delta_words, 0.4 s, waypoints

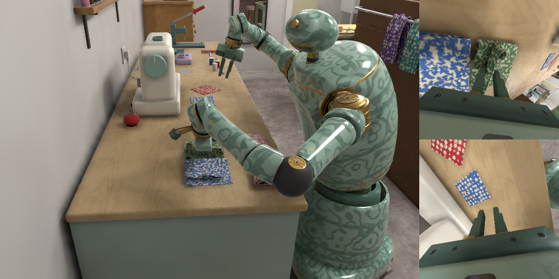R 60 413 1418, -26 97 0, 95 26 -18, 20. L -19 525 962, -1 82 57, -1 -57 82, 18. Base. Camera 686, 0 46 89, 100 0 0

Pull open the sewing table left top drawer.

R right 0 L near 3 tipaway 0 B500500500
